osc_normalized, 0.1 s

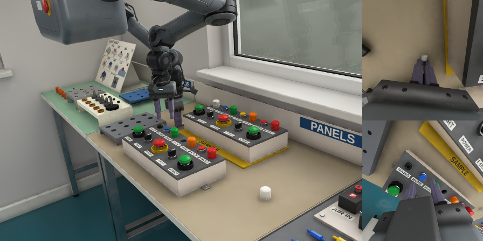R 272 79 129, -1 0 -100, 76 -65 0, 38. L 408 226 10, 1 0 -100, -37 -93 -1, 8. Base. Camera -312 -1019 601, 47 80 -37, 84 -54 -10

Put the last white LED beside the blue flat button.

[0.013, -0.009, 0.025, 0.037, 0.023, -0.021, 0.18, -0.002, -0.002, 0.034, 0.000, 0.000, 0.000, 0.99, 0.000, 0.000, 0.000]
